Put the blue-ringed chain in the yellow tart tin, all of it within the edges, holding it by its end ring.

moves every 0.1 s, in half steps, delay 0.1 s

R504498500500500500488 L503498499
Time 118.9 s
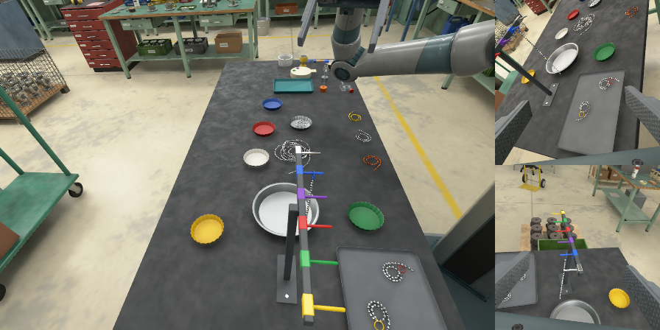C544 R539543380464545418408497539128e582588466 L601592258453549573587541528128e706602201

R501506492503500499500
R499518482505498498464
R493538465508496497500
R488554450512496496469
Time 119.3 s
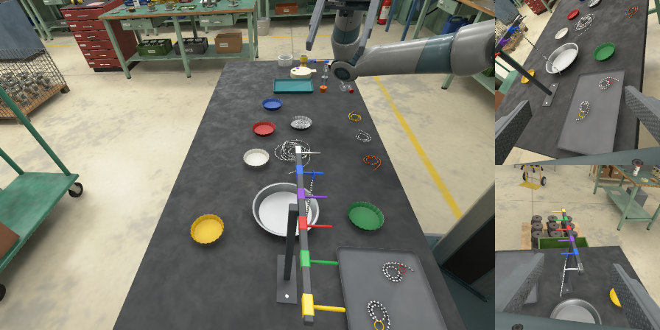C544 R539545378465547419408498538091e582588466 L601592258453549573587541528128e705602201

R484572435516494493500
R482582423518494492467
R480588416519494491500
R477588413521494491483
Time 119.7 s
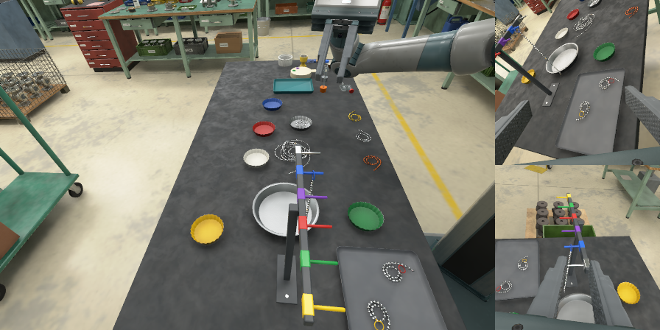C544 R535557367470556423406498535029e581585467 L601592258453549573587541528128e705602201

R479582415518494492500
R480574423518494494500
R484560433513494495500
R488548445512496496500
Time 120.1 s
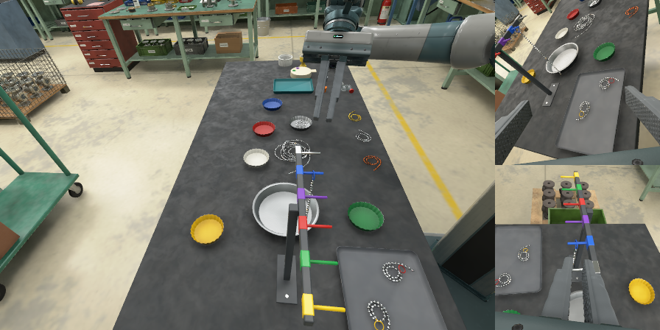C544 R531571353476566428405499531014e577572468 L601592258453549573587541528128e705602201

R491534458508498497500
R493522469
R497510481
R499504491500500500500
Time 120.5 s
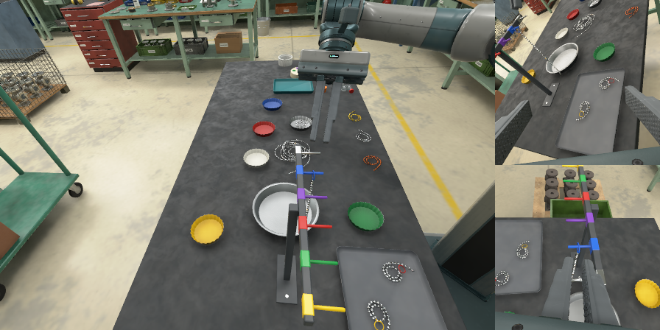C544 R529578345479570431405500530014e574553468 L601592258453549573587541528128e705602201

hold
hold
R504496502
hold
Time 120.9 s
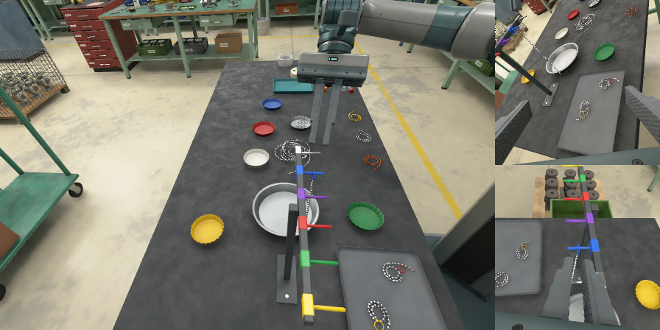C544 R529578345479570431404500530014e573550468 L601592258453549573587541528128e706602201

hold
R499514491
R498532480
R494548467
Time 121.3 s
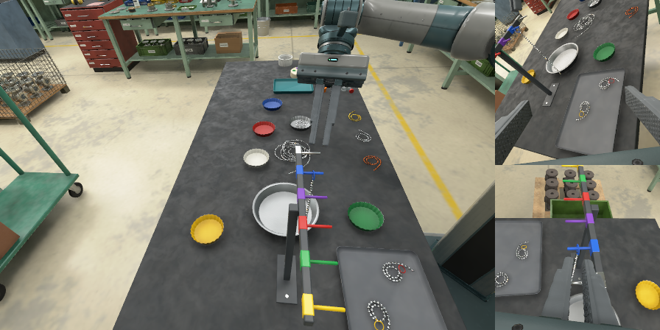C544 R529578344479569431404500530014e573550468 L601592258453549573587541528128e706602201

R493550460e481410473
R492542462
R494532467
R496520479 L504498502
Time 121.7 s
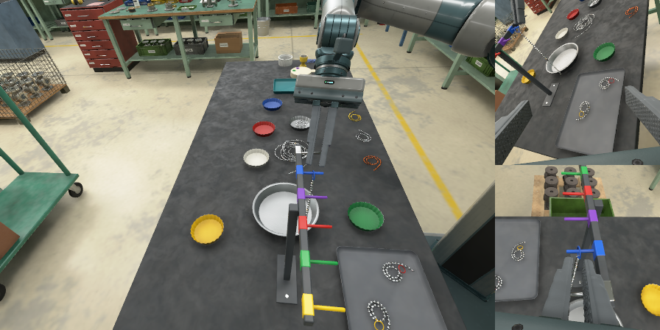C544 R527587338479570432404500530014e571537465 L601592258453549573587541528128e705602201

R499512487 L504498502
hold
hold
hold
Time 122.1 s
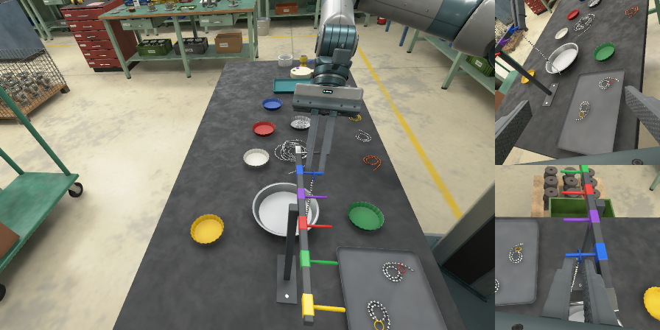C544 R526590335479570431405500530014e569531461 L601592258453549573587541528128e706602201

R502498501500500500496
hold
hold
hold
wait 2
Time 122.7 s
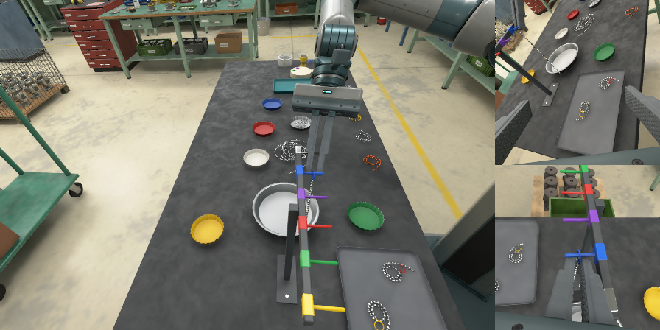C544 R526590335479570431405500530009e569531461 L601592258453549573587541528128e706602201

R504498500500500500503
R504498500500500500503
R504498500500500500496
hold
R504496502500500500495
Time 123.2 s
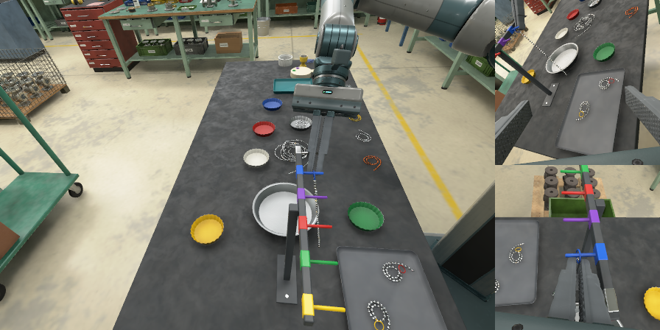C544 R526590335479570431405500530005e569531461 L601592258453549573587541528128e706602201

hold
R502498501
hold
hold
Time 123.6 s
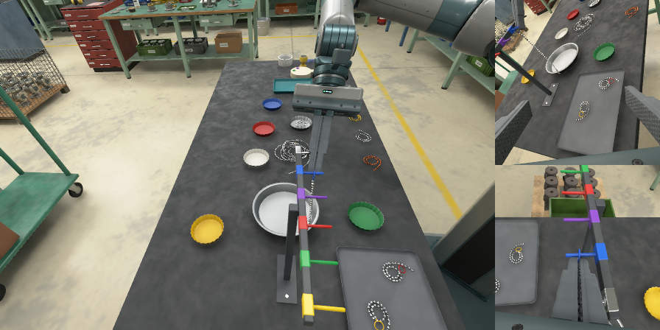C544 R526590335479570431405500530001e569531461 L601592258453549573587541528128e706602201

hold
hold
hold
R506496500
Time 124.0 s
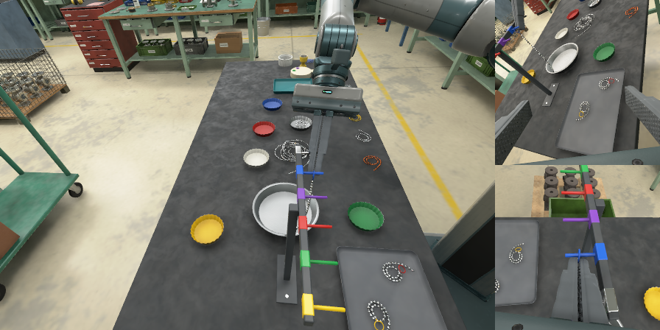C544 R526590335479570431405500530001e569531461 L601592258453549573587541528128e706602201

hold
hold
R504496502
hold
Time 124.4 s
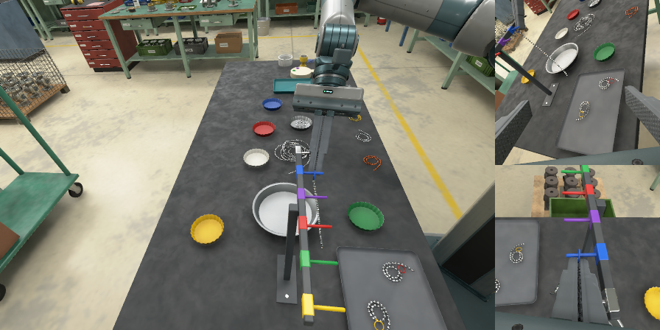C544 R526590335479570431404500530001e569531461 L601592258453549573587541528128e706602201

hold
hold
hold
hold
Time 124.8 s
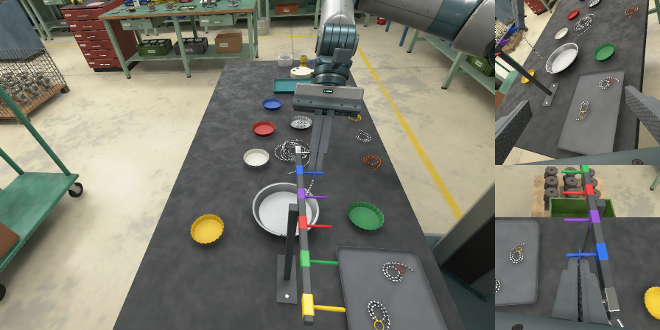C544 R526590335479570431405500530001e569531461 L601592258453549573587541528128e706602201

hold
hold
hold
hold
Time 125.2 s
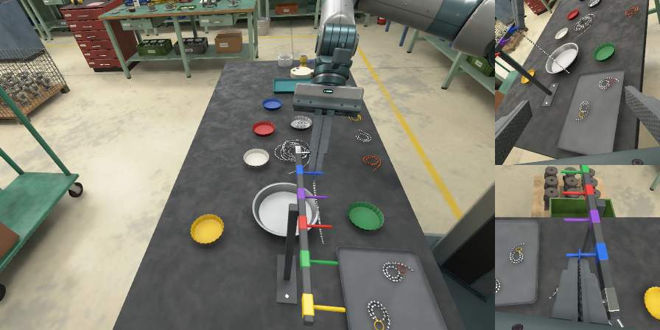C544 R526590335479570431405500530001e569531461 L601592258453549573587541528128e706602201

hold
hold
hold
hold
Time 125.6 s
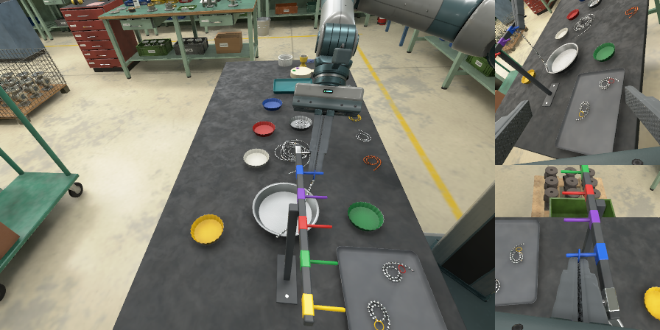C544 R526590335479570431405500530001e569531461 L601592258453549573587541528128e706602201

hold
hold
hold
hold
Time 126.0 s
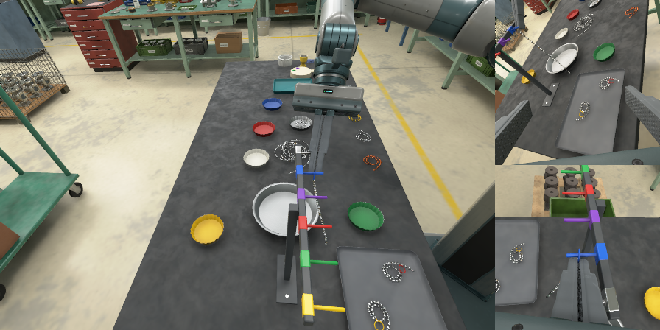C544 R526590335479570431405500530001e569531461 L601592258453549573587541528128e706602201

hold
hold
hold
hold
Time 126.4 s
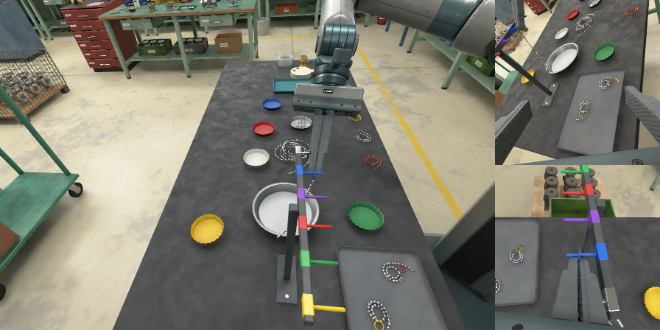C544 R526590335479570431405500530001e569531461 L601592258453549573587541528128e706602201

hold
hold
hold
hold
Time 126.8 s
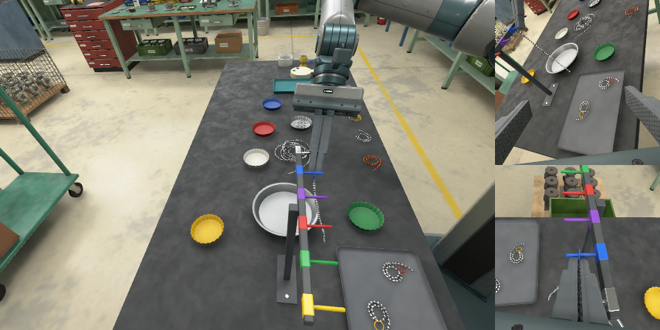C544 R526590335479570431405500530001e569531461 L601592258453549573587541528128e706602201

hold
hold
hold
hold
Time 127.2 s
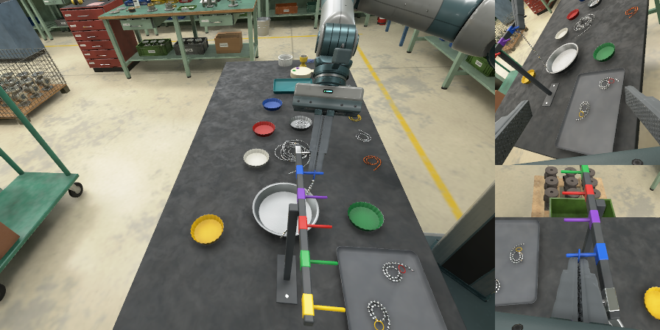C544 R526590335479570431405500530001e569531461 L601592258453549573587541528128e706602201

hold
hold
hold
hold
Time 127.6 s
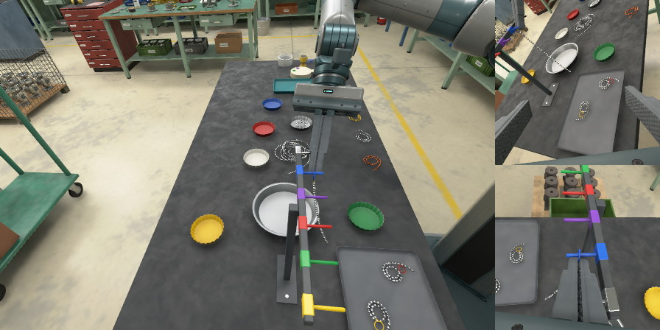C544 R526590335479570431405500530001e569531461 L601592258453549573587541528128e706602201

hold
hold
hold
hold
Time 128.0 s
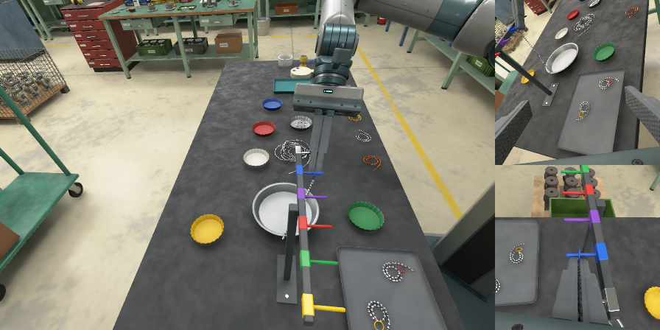C544 R526590335479570431405500530001e569531461 L601592258453549573587541528128e706602201

hold
hold
hold
hold
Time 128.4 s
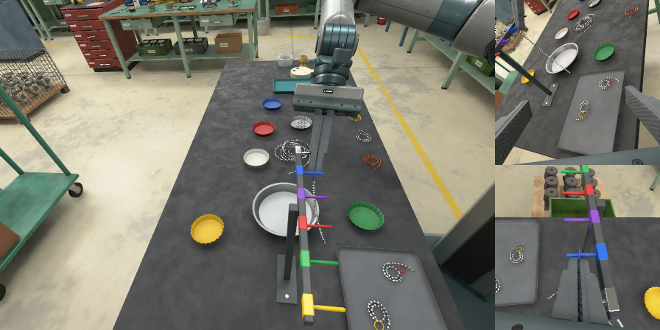C544 R526590335479570431405500530001e569531461 L601592258453549573587541528128e706602201

hold
hold
hold
hold
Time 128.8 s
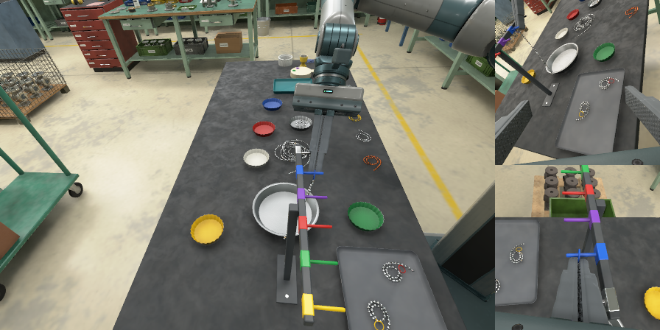C544 R526590335479570431405500530001e569531461 L601592258453549573587541528128e706602201

hold
hold
hold
hold
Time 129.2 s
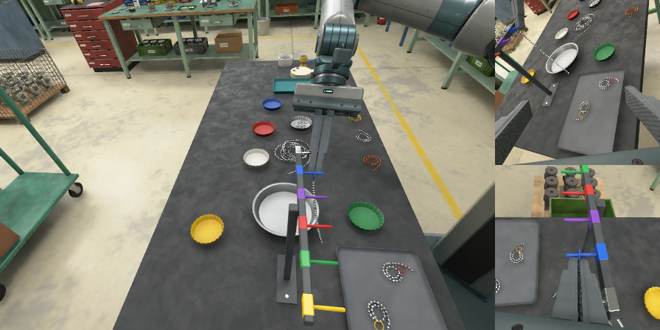C544 R526590335479570431405500530001e569531461 L601592258453549573587541528128e706602201

hold
hold
hold
hold
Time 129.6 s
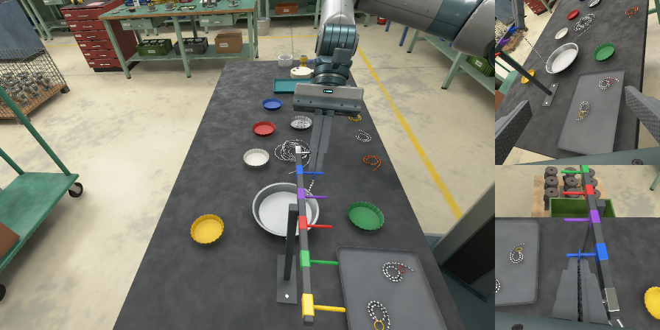C544 R526590335479570431405500530001e569531461 L601592258453549573587541528128e706602201

hold
hold
hold
hold
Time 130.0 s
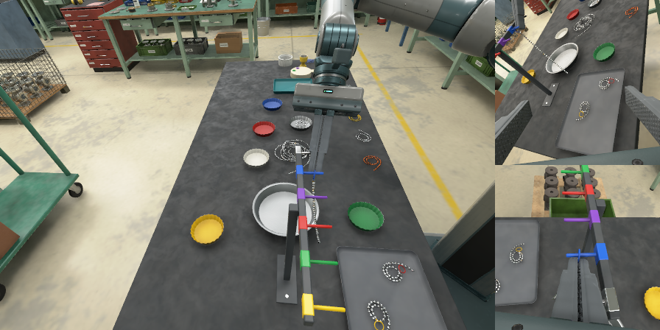C544 R526590335479570431405500530001e569531461 L601592258453549573587541528128e706602201

hold
hold
hold
hold
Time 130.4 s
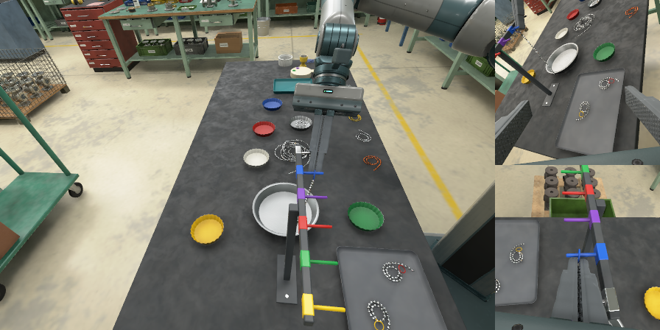C544 R526590335479570431405500530001e569531461 L601592258453549573587541528128e706602201

hold
hold
hold
hold
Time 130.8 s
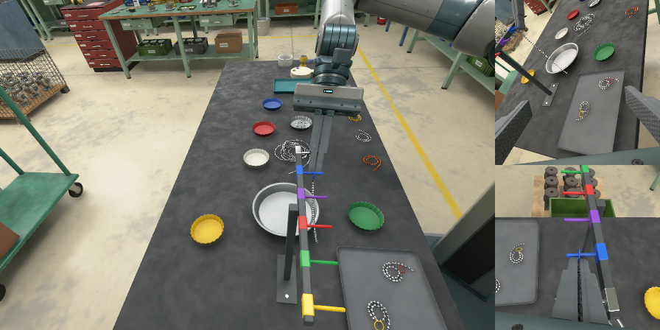C544 R526590335479570431405500530001e569531461 L601592258453549573587541528128e706602201

hold
hold
hold
hold
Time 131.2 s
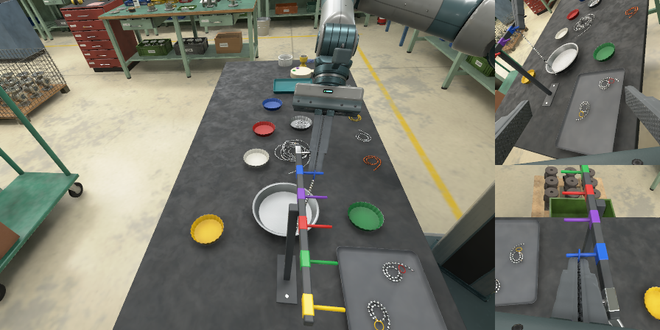C544 R526590335479570431405500530001e569531461 L601592258453549573587541528128e706602201

hold
hold
hold
hold
